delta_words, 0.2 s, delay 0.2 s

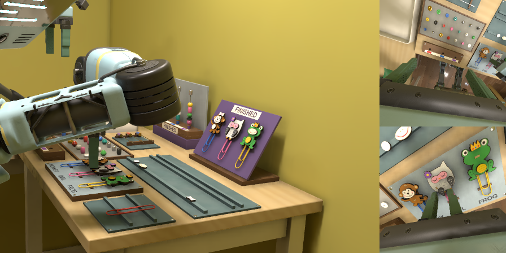R -209 316 1080, 0 100 1, 24 1 -97, 22. L -363 82 1339, 0 100 0, 57 0 -82, 110. Base. Camera 346, 1 20 98, 100 -5 0

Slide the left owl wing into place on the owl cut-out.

R left 1 down 7 away 2 ccw 3 L right 0 B500500500
